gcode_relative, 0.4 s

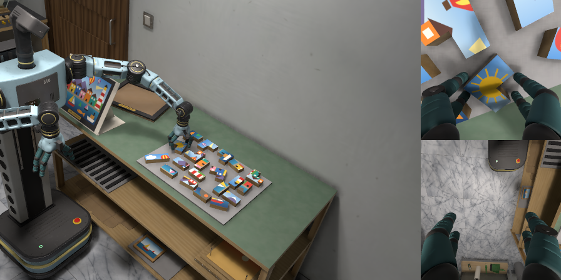R 461 -192 290, 0 0 -100, 0 100 0, 112, tips 19 -66 131, 19 66 131, -19 66 131, -19 -66 131. L 529 501 34, 0 0 -100, -53 -85 0, 74, tips 19 45 131, 19 -45 131, -19 -45 131, -19 45 131. Base. Camera 1455 -839 1301, -39 70 -59, 81 57 15

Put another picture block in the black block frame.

T2 G91 G1 X0.0 Y0.0 Z0.0 A0.0 B0.0 C0.0 S51.8
T2 M100 (thumb) -0.1 -11.5 -0.6
T2 M100 (index) 0.0 13.0 -0.5
T2 M100 (middle) 0.0 12.7 -0.5
T2 M100 (ring) 0.0 -12.6 -0.5
